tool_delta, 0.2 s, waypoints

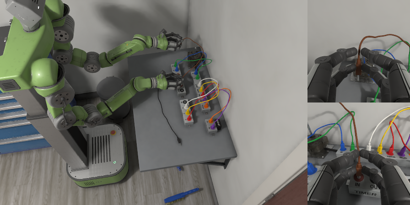R 87 1165 945, 94 23 26, 27 -4 -96, 0, tips 18 -5 147, 18 9 148, -18 11 147, -18 -11 147. L 93 1053 1147, 92 28 28, 27 7 -96, 5, tips 18 10 144, 18 -10 144, -18 -12 146, -18 12 146. Base. Camera 1246, -5 82 56, 100 6 0

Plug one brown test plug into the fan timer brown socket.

R497500499500499500500t500526484i500462475m500466478r500534479 L500500500500500500495t500481490i500527485m500533481r500467481 B500500500
